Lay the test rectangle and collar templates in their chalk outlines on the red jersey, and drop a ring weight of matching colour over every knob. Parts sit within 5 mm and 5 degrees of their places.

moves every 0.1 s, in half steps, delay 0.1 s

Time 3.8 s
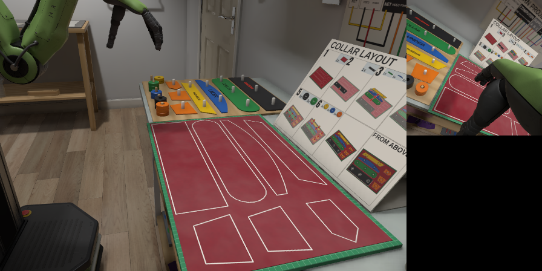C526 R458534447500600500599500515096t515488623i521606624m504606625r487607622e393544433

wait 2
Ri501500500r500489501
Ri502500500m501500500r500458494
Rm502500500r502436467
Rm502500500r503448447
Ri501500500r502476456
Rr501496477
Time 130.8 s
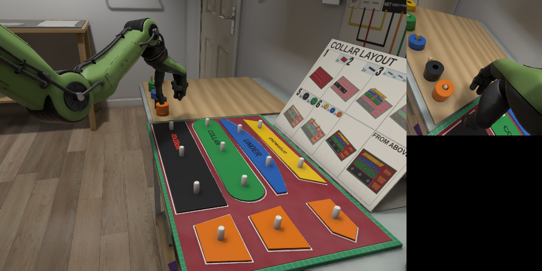C526 R476576472500600500565500576048t515515624i524578625m506578626r490540566e436546385

B525501527
B511501511
R501496494
hold
hold
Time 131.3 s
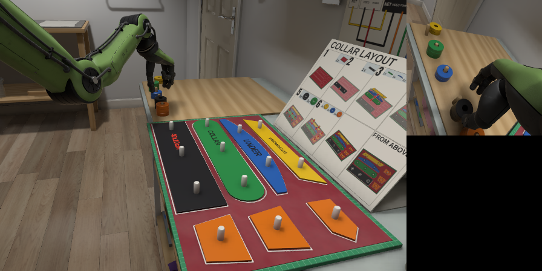C526 R466576493500600500559500581048t515515624i524578625m506578626r490540566e435546403

hold
hold
hold
hold
R498522501500498500500 B500500500
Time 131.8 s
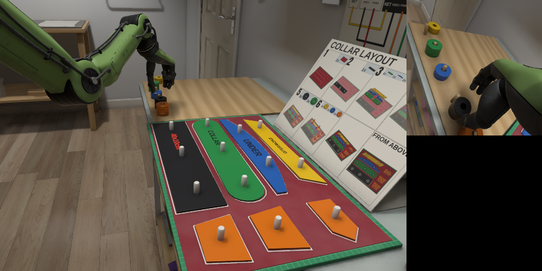C526 R467576492500600500559500581048t515515624i524578625m506578626r490540566e435546403

R498546507
R498550504500496500500
R500538503
R500520500
R500506500
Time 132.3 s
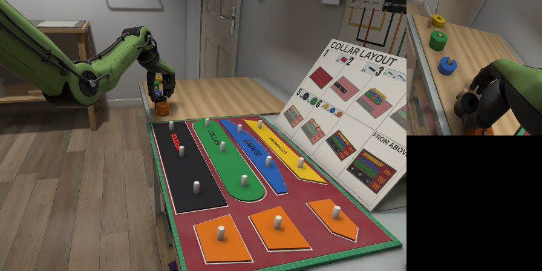C526 R467585493500600500557500582048t515515624i524578625m506578626r490540566e434547402

hold
hold
Rt500505500i500495500m500495500
hold
Rm500495500
Rt500504500i500495500m500495500
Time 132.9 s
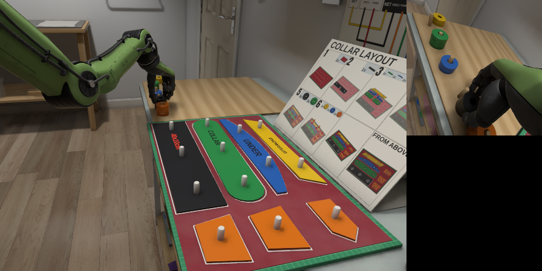C526 R467585493500600500557500582040t515519624i524574625m506574626r490540566e434547402

Ri500495500m500495500
Rt500503500m500497500
Rt499500500i499500500m500499499
Rt500505500i499499500m500497499
Rt500510498i499497499m500495498r500500497
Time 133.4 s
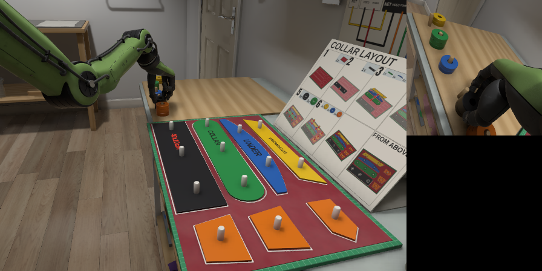C526 R467585493500600500557500582036t515520624i524571625m506571626r490540566e434547402

Rt501512498i500495499m500494498
R499488498r500500497
R499468498500502500500t501511498i499494499m500493498r500500497
R502440496500504500500
R504416486500508500500r500500497
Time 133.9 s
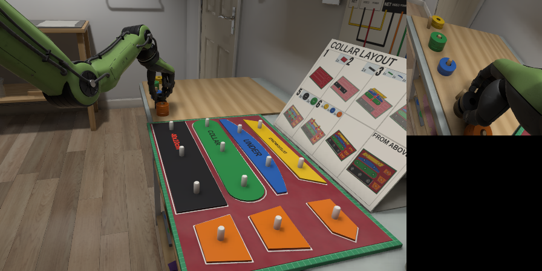C526 R467581493500600500558500582034t515522624i524570625m506570625r490540562e434547402

R512424461500514500500r500501497
R523454427500524500500
R530484401500532500500
R532496394500536500500i500494499r500501498
R531504397498538501500
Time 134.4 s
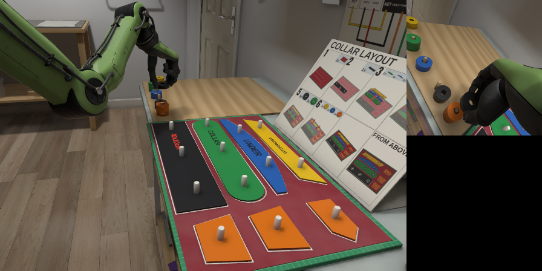C526 R472568476500600501573499568034t515521624i523570625m506570625r490541558e440549394

R529508403498538501500
R529512409498538501500m500495499r500501499
R528514415498538501500
R522520433498530501500
R512532461
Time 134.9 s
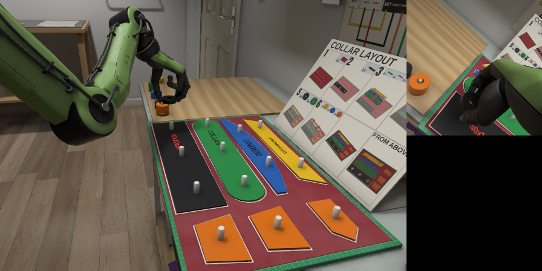C526 R479571451500600501592500539034t515521624i524570625m506570625r490543556e450552375

R504530483500504500500
R501516494
hold
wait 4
R498498501
hold
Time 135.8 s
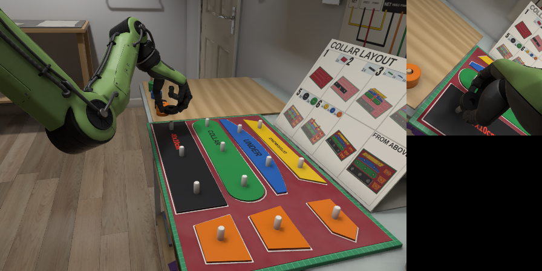C526 R480576448500600501593500536034t515522624i524570625m506570625r490543556e451553369

hold
hold
R498514501499494498500
R500528503497490500500
R500536503497490500500
R498536501500490500500
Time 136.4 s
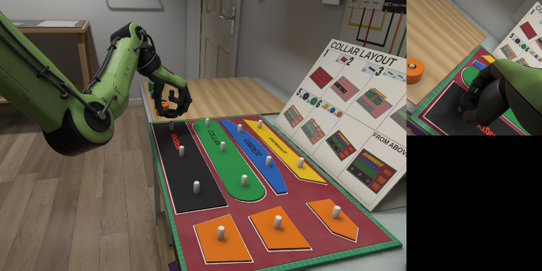C526 R480580448500600499592500540034t515522624i524570625m506570625r490543556e450553368

R498536501502492499500
R500534500502492499500
R500526500500494500500
R498518501500496500500
R498508501
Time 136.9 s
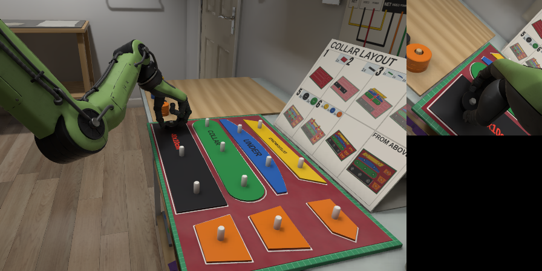C526 R480588448500600499589500546034t515522624i524570625m506570625r490543556e448555365

hold
R499500498
hold
Rt501509498i499496499m500496499
Rt500503500i500499500m500499500
Rt500499500i500501500m500501500
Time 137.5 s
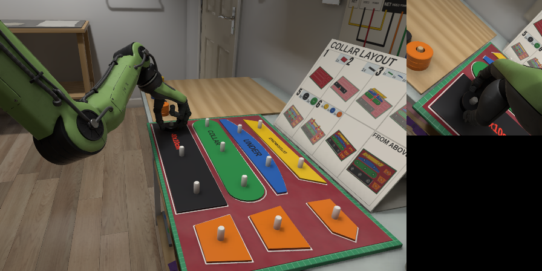C526 R480589448500600500589500547034t515521624i524570625m506570626r490543556e447556364

Rt500498500i500502500m500502500
Rt500497500i500503500m500503500
Rt500496500i500504500m500504500
Rt500495500i500506500m500506500r500498504
Rt500497500r500499505
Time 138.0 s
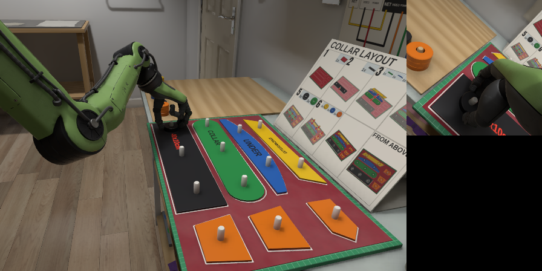C526 R480589448500600500589500546042t515517624i524574626m506574626r490543556e447556365

Rr500499506
Rr500499506
R500498500i499500500r500499505
R500482500500504500500
R498460504500506500500
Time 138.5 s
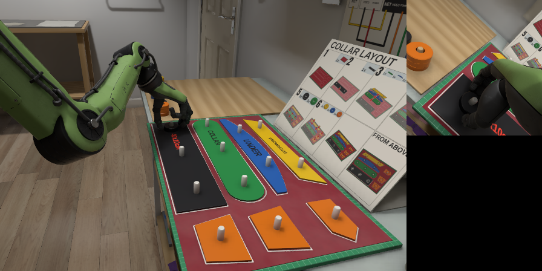C526 R480589448500600499589500546048t515515624i524578626m506578626r490540565e447556365

R492442522500500500500
R487434544500492500500
R479450569500480500500
R471474588500468500500
R469490598500464500500
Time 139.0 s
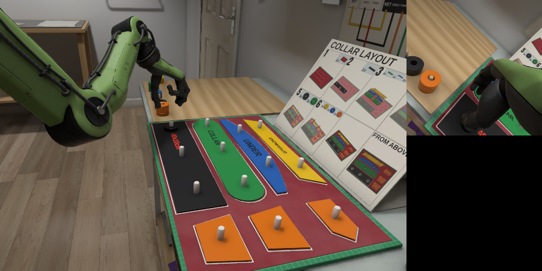C526 R477575460500600500584500554048t515515624i523578626m506578626r490540566e447553376

R467496602500464500500
R467502602500466500500
R466504598502468499500
R471504581502474499500
R479504559502482499500
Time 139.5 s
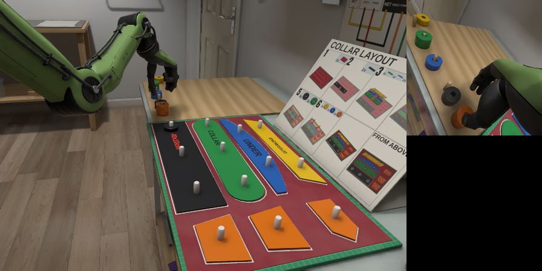C526 R468575486500600499563501577048t515515624i523578626m506578626r490540566e437549397

R490502532
hold
hold
hold
R499518506500498500500
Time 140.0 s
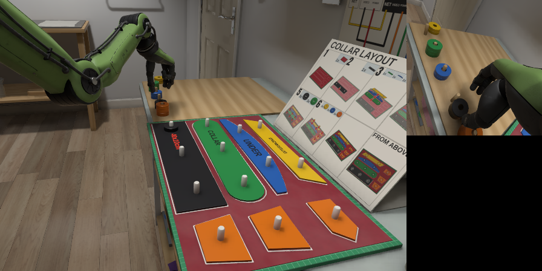C526 R466575492500600500559500581048t515515624i523578626m506578626r490540566e435546403

R500538510
R501550507500498500500
R500550503500498500500
R499542498500498500500
R499528498502498499500
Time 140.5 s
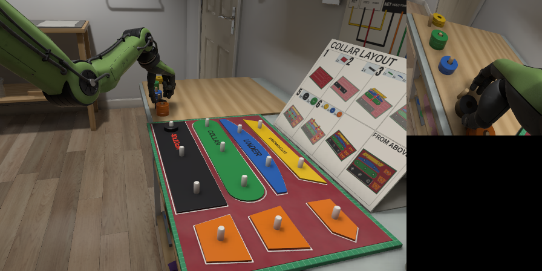C526 R466586493499600500557501582048t515515624i523578626m506578626r490540566e434547403

R500514500
hold
R500500500
hold
Rt500505500i500496500m500495500
Ri500495500m500494500
Rt500505500i500495500
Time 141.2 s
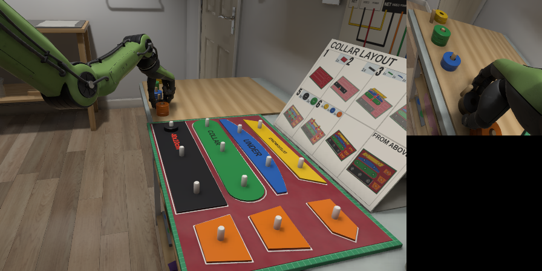C526 R466589493500600500556500583047t515516624i523578626m506577626r490540566e433548402

Rt500505500i500495500m500494500
Rt500504500i500495500m500494500
Rt500499500i500495500m500499499
Ri500497500
Rt500506499m500496499
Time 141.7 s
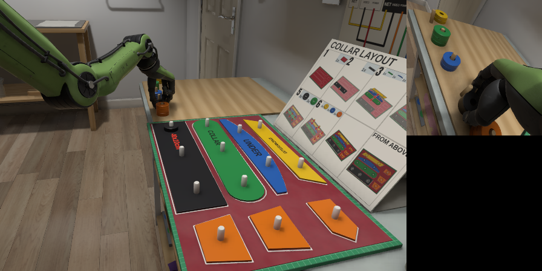C526 R466588493500600500556500583036t515520625i523570626m506571626r490540566e433548402

Rt501512498i500498499m500494499r500500498
Rt501510498i500499499m500495499r500500497
R500498500t501510498i500497499
R500484500m500495498r500500497
R500466500500502500500r500500497
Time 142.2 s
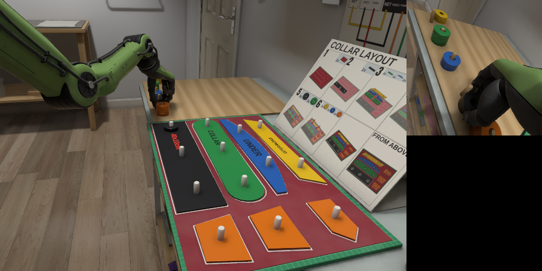C526 R466588493500600500556500583035t515521624i524570625m506571626r490540563e433548402

R500442500500504500500i499496499m500494498
R502428493500506500500t500510498i499495499r500500497
R515446467500514500500t500511498m500494498
R526474443500520500500t500512498i499494499m500493498r500501497
R527500442498518501500
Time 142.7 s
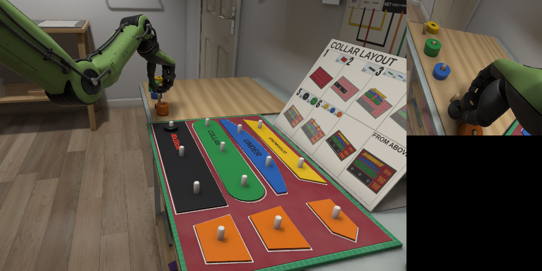C526 R468575490500600501561500579034t515521624i524570625m506570625r490541559e436547401

R520508458500514500500r500501498
R509508480
hold
Rt501512498i499495499r500501499
hold
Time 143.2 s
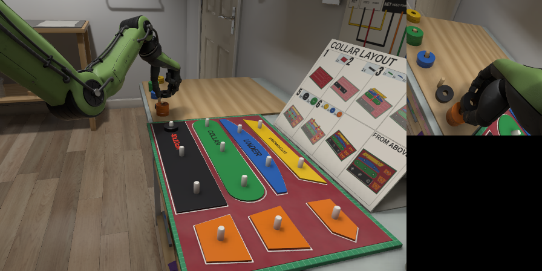C526 R472576481500600501569500572034t515521624i524570625m506570625r490542556e439550394

B499500499
B491500492
R499498498 B477500478
R499496493500500500500 B462501463
R500492487 B451502451
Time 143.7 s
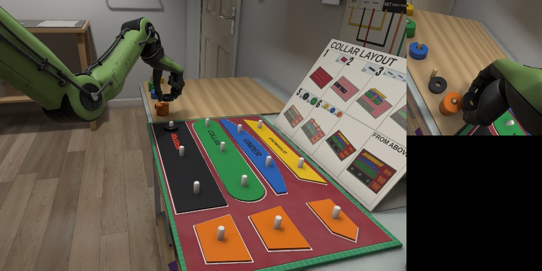C526 R476577471500600500572500570034t515521624i523570625m506570625r490543556e439550388

R500494492 B445503446
R499498499 B445503447
B451502454
B462501464
B476501477
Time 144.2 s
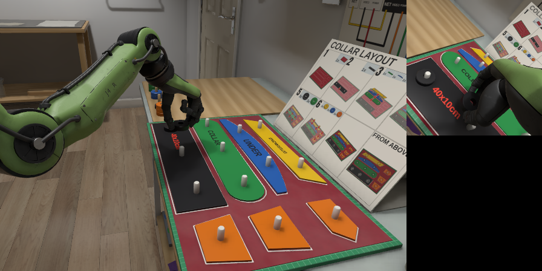C526 R489576419500600500584500555034t515521624i523570625m506570625r490543556e438550346

R501502506
hold
hold
hold
R498496496
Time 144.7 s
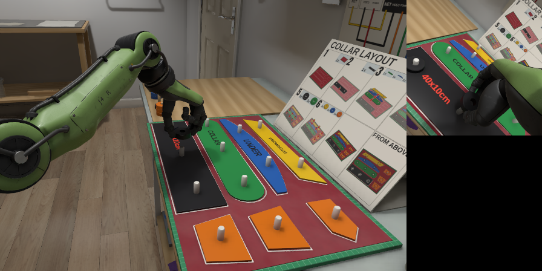C526 R491577413500600500585500553034t515521624i523570625m506570625r490543556e437550337

hold
hold
R498520503498496499500
R496538502498494499500
R497548500498494499500
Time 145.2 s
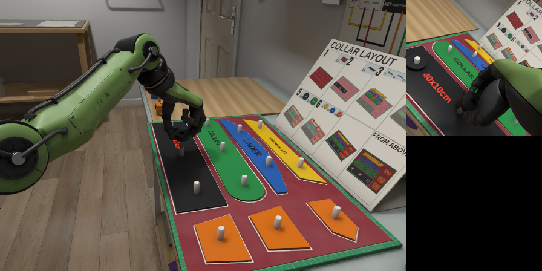C526 R490579413500600500584500554034t515521624i523570625m506570625r490543556e436550336

R500546500500496500500
R500540500500498500500
R497528500500498500500
R497514500
hold
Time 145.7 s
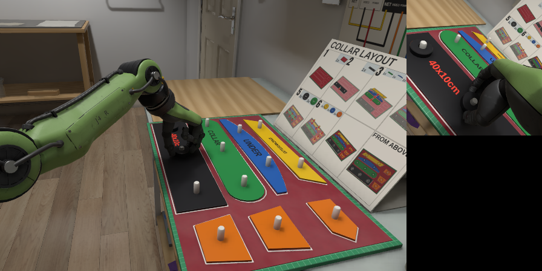C526 R490589413500600499582500557034t515521624i523570625m506570625r490543556e434552335

R500498500
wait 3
Rt500506499i500498499m500496499
Rt500501500i500499500m500499500
Rt500498500i500502500m500502500
R500500500t500497500i500503500m500503500
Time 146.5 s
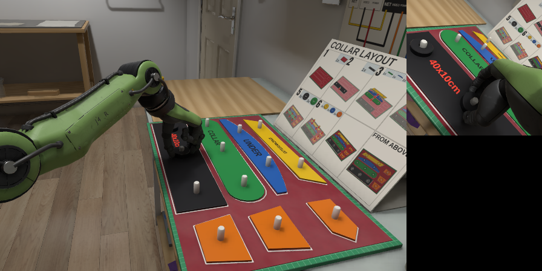C526 R490589413500600499582500557036t515520624i524570625m506571626r490543556e434552335

Rt500496500i500504500m500504500
Rt500495500i500507500m500507500r500499502
Rt500497500r500499505
Rt500499500r500499505
Rr500499506
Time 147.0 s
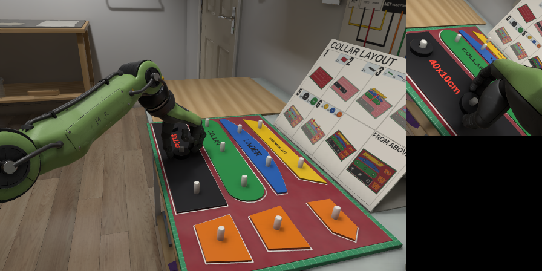C526 R490589413500600499582500557048t515515624i524578625m506578626r490542559e434552335

Rr500499505
R500488500r500499505
R500470500500502500500
R497448510
R492432529502498501500
